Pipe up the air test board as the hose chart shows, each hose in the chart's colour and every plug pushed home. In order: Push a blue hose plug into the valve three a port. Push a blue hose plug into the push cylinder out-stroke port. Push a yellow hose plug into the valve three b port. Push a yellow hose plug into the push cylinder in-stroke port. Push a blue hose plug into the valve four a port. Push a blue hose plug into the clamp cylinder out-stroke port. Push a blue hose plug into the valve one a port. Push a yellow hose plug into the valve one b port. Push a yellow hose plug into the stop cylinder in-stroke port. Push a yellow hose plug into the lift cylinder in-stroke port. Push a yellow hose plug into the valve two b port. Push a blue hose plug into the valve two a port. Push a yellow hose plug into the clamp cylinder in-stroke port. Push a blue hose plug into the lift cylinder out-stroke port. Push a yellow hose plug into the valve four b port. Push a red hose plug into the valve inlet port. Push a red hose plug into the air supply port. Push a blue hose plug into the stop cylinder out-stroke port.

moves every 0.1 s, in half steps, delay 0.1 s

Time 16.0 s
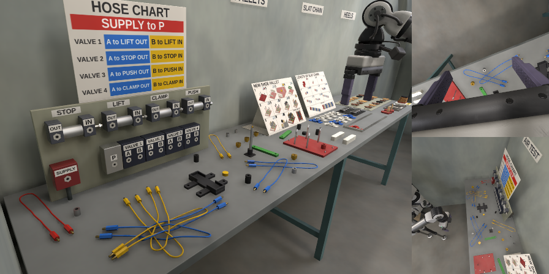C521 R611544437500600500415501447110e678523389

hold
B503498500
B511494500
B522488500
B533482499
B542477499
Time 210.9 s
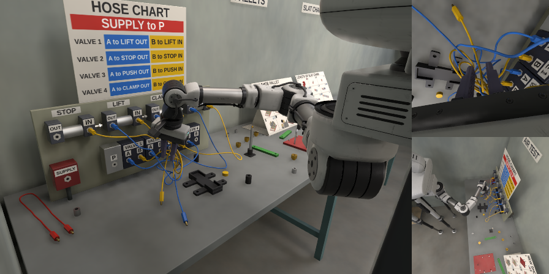C521 R469597445486596523405481523021e566546442

hold
hold
hold
hold
R505488504500494500500
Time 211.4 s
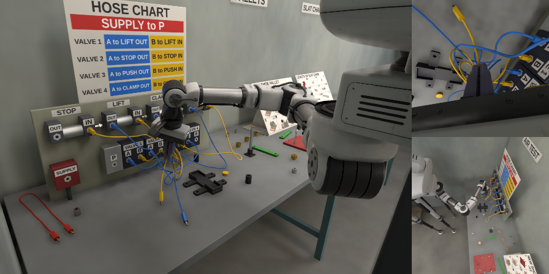C521 R469597445486596523405481523003e566546442

R511474505500490500500
R515460506500486500500
R519454507500484500500
R521450506500480500500
R522448504500476500500
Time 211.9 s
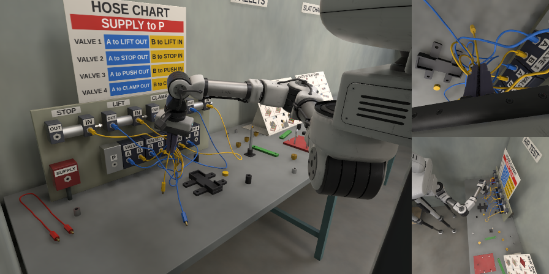C521 R472589447484596521403481514003e570543442

R523446498500470500500
R526446495500464500500
R527446491500460500500
R528448489500460500500
R522460489500468500500
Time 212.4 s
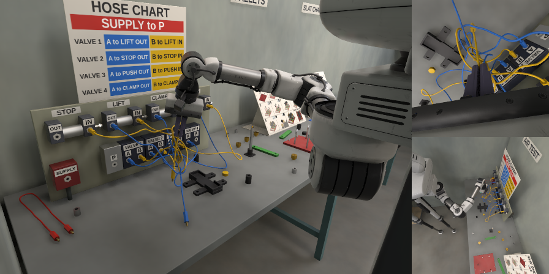C521 R479576446479596516403481486003e579539440

R515474492500478500500
R507486496
hold
hold
hold
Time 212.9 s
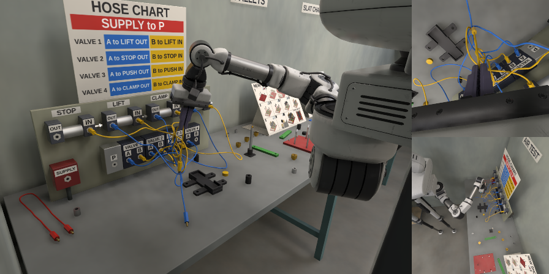C521 R482569444476596512407481469003e582539439

R503488497498496499500
R508476494492492498500
R514468487487488494500
R522468479483484493500
R529480469480480490500
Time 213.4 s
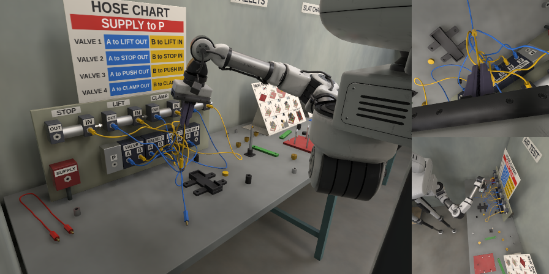C521 R484565443478597506408481465003e582538439

R535496464478478490500e504502499
R527504468482480491500e509492496
R520502479487486494500e510484494
R509500488493494496500
hold
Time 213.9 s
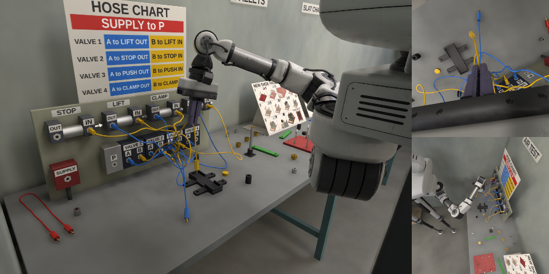C521 R490564435485598487414481453003e584536438

hold
hold
hold
hold
hold
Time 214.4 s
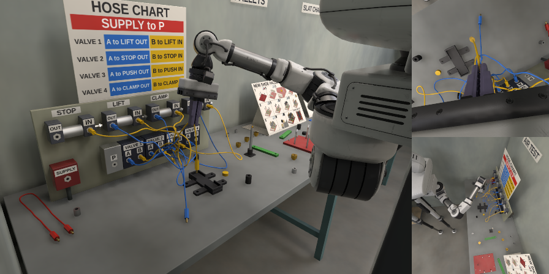C521 R491564435486598486414481453003e583536438

hold
hold
hold
hold
hold
